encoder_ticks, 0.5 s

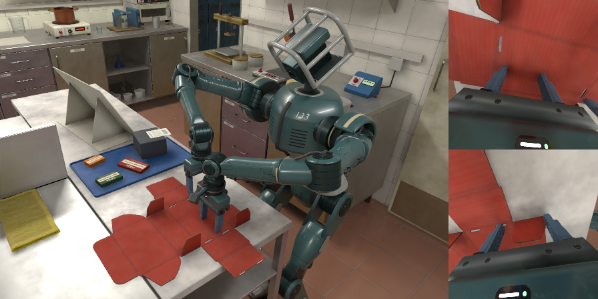R joints 112 30 -117 109 -77 68 -19, 416 -99 26, 2 3 -100, -100 -2 -2, 83. L joints 100 21 -107 89 -83 76 -112, 489 60 15, 6 0 -100, 1 -100 0, 65. Torso joints 343. Base. Camera 978 722 751, -54 -68 -50, -79 61 3
3318,2393,719,3292,1174,2818,1833,83,3189,2282,830,3065,1103,2908,769,65,343,0,0,2048

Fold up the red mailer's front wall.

3361,2400,737,3294,1144,2825,1842,82,3168,2280,817,3060,1088,2884,769,64,342,0,0,2048
